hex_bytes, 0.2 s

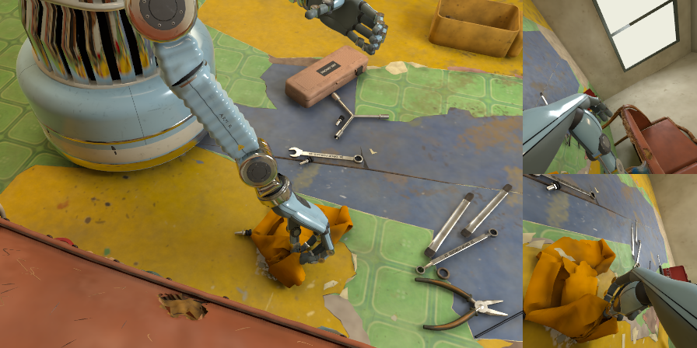R 85 777 417, -30 84 -45, 92 38 10, 0, tips 15 84 124, 25 96 126, 6 97 127, -11 92 122, -28 95 107. L 164 458 739, -43 -17 -89, -90 -4 44, 108, tips 16 -23 126, 25 -155 127, 7 -155 127, -11 -156 122, -28 -156 103. Camera 836, 1 78 62, 100 -1 0

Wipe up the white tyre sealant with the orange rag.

A6E8D47267877A9674FFF8008008008008008008008008008008008008008008007FF7FF8047FE800800000800800800800800800800800800800800800800800800
